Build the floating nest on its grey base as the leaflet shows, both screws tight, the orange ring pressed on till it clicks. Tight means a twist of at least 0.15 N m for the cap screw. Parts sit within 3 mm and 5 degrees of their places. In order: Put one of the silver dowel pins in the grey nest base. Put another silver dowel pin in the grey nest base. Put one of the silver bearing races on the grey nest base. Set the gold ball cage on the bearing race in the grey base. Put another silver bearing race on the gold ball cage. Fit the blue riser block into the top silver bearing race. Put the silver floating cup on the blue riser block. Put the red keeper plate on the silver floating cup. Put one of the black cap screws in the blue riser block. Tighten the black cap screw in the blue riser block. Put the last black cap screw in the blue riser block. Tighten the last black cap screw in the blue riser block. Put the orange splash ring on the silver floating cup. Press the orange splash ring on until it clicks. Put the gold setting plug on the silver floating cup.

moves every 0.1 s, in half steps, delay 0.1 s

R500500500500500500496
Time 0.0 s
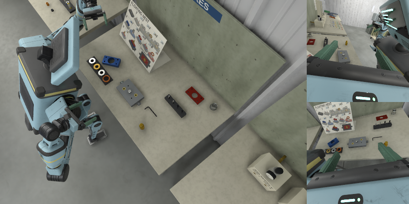C569 R403769344559550563572502431110e358805268 L405759472527508404404498472110e342816526

R515502504499502502500
R540506512497504503492
R569512522495506503500
R587516529494508505493
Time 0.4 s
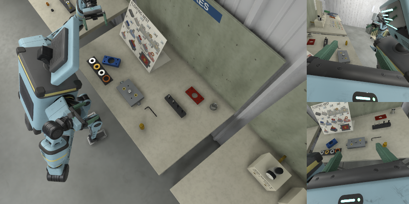C569 R409770346560552561571502429098e359803268 L405759472527508404404498472110e342816526

R599518531494510505500
R603518532494510505492e564444502
R603518532494510505500
R603518534496510505493
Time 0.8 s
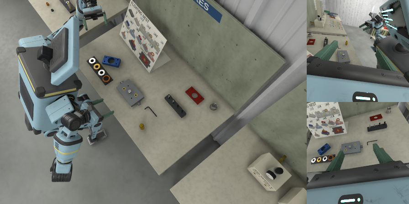C569 R430774353561557555566501425083e370792268 L405759472527508404404498472110e342816526

R601522533496512507500
R601524533494512507493e603474526
R600526535494510505500e611496532
R600530535496510505493e615516542
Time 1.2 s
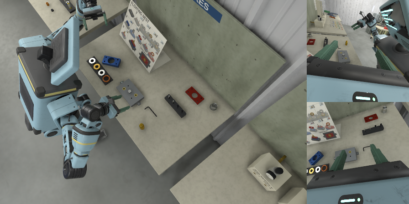C569 R452778360562563547560501420069e389783271 L405759472527508404404498472110e342816526

R598534537496510507500
R596536536494510507492
R596538536494512505500
R595540538496512505493
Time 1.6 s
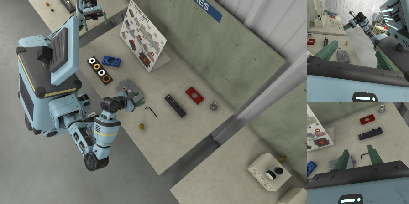C569 R473786368562567541555501416054e414789283 L405759472527508404404498472110e342816526

R593542537496512505500
R591544539494510507493
R586550540494510507500
R584556541496510505494
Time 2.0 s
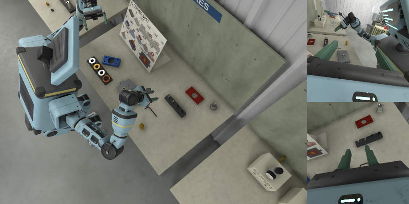C569 R492795377561572534548501412040e431800299 L405759472527508404404498472110e342816526

R578562541496510505500
R573568542496510505496
R564572539496508505500
R555572533497506503500
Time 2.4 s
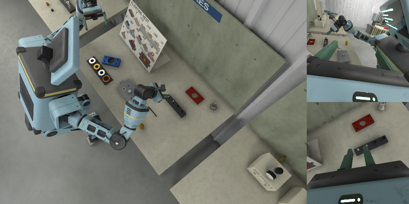C569 R508809386559575528542500409030e440807313 L405759472527508404404498472110e342816526

R536566521498506501500
R516558509
R504538501
R501516498
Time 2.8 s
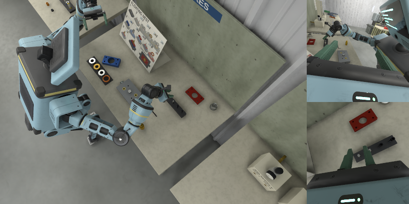C569 R515822390559577525539500408030e442812319 L405759472527508404404498472110e342816526

hold
hold
Re500490494
Re501478490
Re500474487
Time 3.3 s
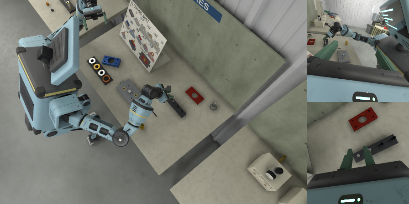C569 R515823390559576525539500408030e441812318 L405759472527508404404498472110e342816526

Re500470487
R499500502e500468487
Re498472487
Re499470489
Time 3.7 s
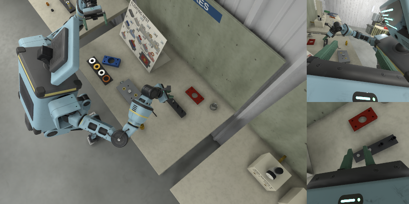C569 R515823390560576525539499408030e441806315 L405759472527508404404498472110e342816526

Re498474491
hold
hold
hold
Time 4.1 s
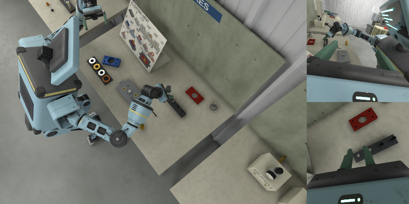C569 R515823390559576525539500408030e441801314 L405759472527508404404498472110e342816526

hold
R497514503
R493530504
R493540504
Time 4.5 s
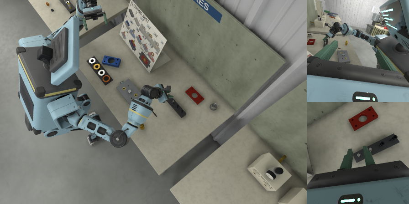C569 R514825390559577525539500408030e441802314 L405759472527508404404498472110e342816526

R497540503
R500540500
R500534500
R498520499
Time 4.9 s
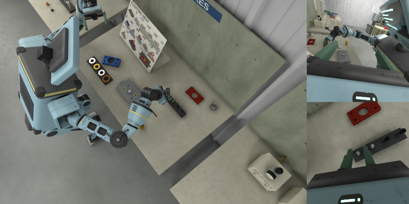C569 R514834391559576525539500408030e440805313 L405759472527508404404498472110e342816526

hold
hold
R500500500500500500470
hold
hold
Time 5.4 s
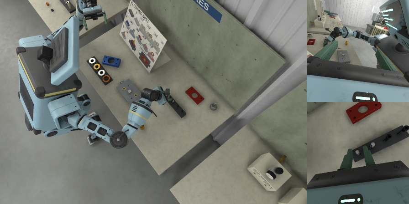C569 R513835391559576525539500408030e440805312 L405759472527508404404498472110e342816526

hold
hold
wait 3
R500480500
R500458500e504478501
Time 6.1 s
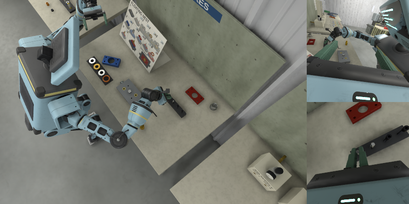C569 R513835391559576525539500408008e440805312 L405759472527508404404498472110e342816526

R496442501500498500500e504474501
R485442500500494500500
R467454505500484500500
R452470509500472500500
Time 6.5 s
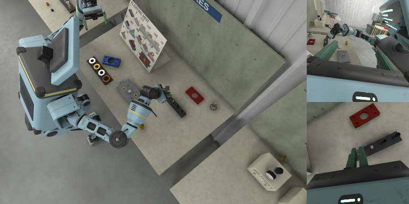C569 R512825391559576526541500409008e440801312 L405759472527508404404498472110e342816526

R441482510500466500500
R436486511502464501500
R435490510501464502500
R435492510499464502500
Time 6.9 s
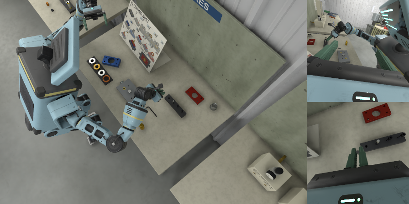C569 R500820393552576539561500421008e436800306 L405759472527508404404498472110e342816526

R435492510500466500500
R432494512500466500500
R433496510500464500500
R433498508500464500500
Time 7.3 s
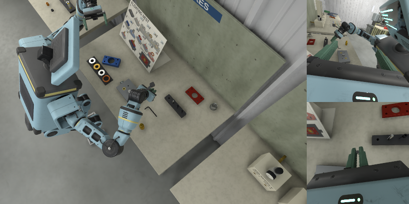C569 R486818395540577551579500439008e432798300 L405759472527508404404498472110e342816526

R433498508502464501500
R433500508499466502500
R431504509499466502500
R433506508500466500500
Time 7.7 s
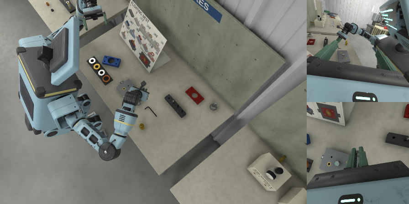C569 R471818396525577559592500462008e429798295 L405759472527508404404498472110e342816526

R438510507502466501500
R444516505500470500500
R465528505500482500500
R487536502
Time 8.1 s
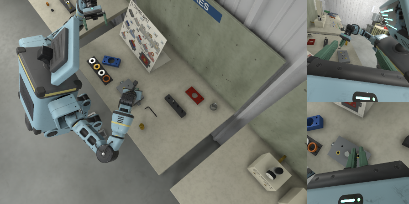C569 R457821398510577564599500486008e426797292 L405759472527508404404498472110e342816526

R496526499
R501508498
hold
hold
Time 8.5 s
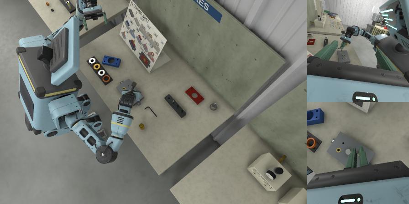C569 R455825398508576564599500488008e425798291 L405759472527508404404498472110e342816526

R500514500
R500526500
R500528500
R500522500
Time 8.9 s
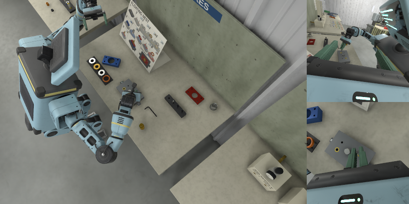C569 R455829398508576564599500488008e424798291 L405759472527508404404498472110e342816526

R500522500
R500524500
R500524500
R500522500
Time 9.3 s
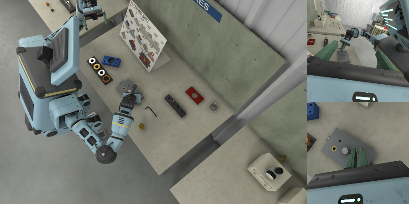C569 R455834398508576564599500488008e424799291 L405759472527508404404498472110e342816526

R500514500
hold
hold
R500510500498500501511
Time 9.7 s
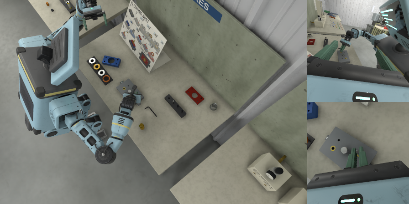C569 R455835398508576565599500488008e424799290 L405759472527508404404498472110e342816526

hold
hold
hold
R500496500
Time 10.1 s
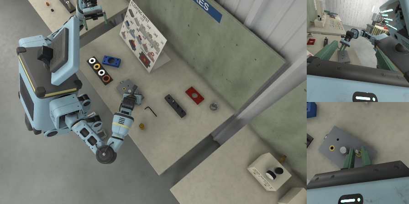C569 R455837398508576564599500488019e424799291 L405759472527508404404497472110e342816526

R500476500
R502456499
R513444498500504500500
R528444496500512500500e508488507
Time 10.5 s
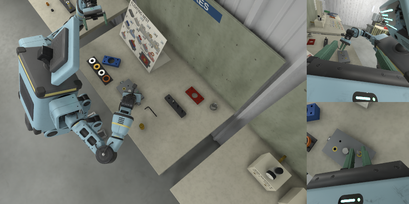C569 R456830398508577564599500487019e424799291 L405759472527508404404498472110e342816526

R551456490500524500500
R571470483500532500503
R581482480500536500500
R583484480500538500505
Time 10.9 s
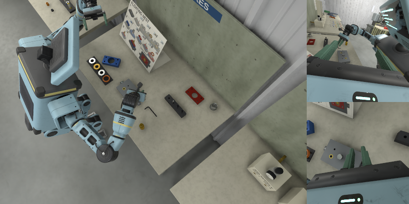C569 R468822395520577561595500469022e426797293 L405759472527508404404498472110e342816526

R580486482500538500500
R583488480500538500500
R583490480500538500500
R581492480501538498500
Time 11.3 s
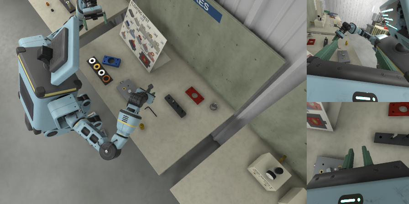C569 R486819391536577553583501444024e429798296 L405759472527508404404498472110e342816526

R579494479501538498500
R579498477498538499504e523498529
R581500478498538499500
R579502477500538500503
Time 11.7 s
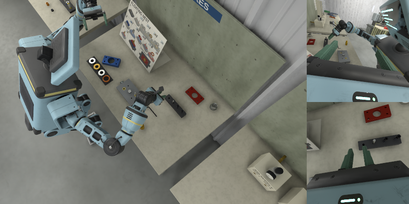C569 R504818386549577541563500423028e434799302 L405759472527508404404498472110e342816526

R575508478500538500500
R568514480498536499500
R545530488499524498500
R520540495
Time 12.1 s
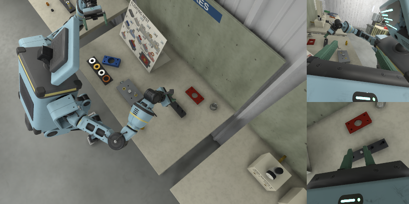C569 R519820382558577526541500409030e439799310 L405759472527508404404498472110e342816526

R505530497
hold
hold
hold
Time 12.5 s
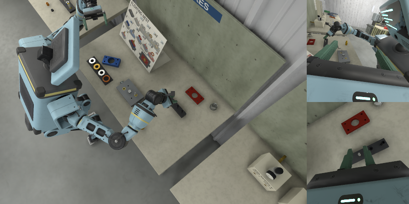C569 R520824382560576525539500408030e439801311 L405759472527508404404498472110e342816526

R499516502
R499530502
R499538502
R500538500
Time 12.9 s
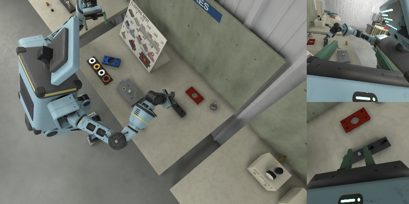C569 R520829382559576525539500408030e439802310 L405759472527508404404498472110e342816526

R498538499
R500532500
R500520500
hold
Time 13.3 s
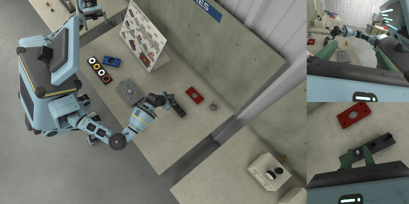C569 R520836382559576525539500408030e438805309 L405759472527508404404498472110e342816526

hold
R500500500500500500470
hold
hold
hold
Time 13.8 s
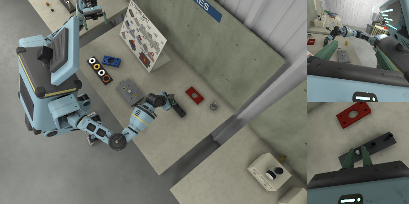C569 R520836382559576525539500408014e438805309 L405759472527508404404498472110e342816526

hold
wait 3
R500476500
R498452501
R491438504500496500500e505476504
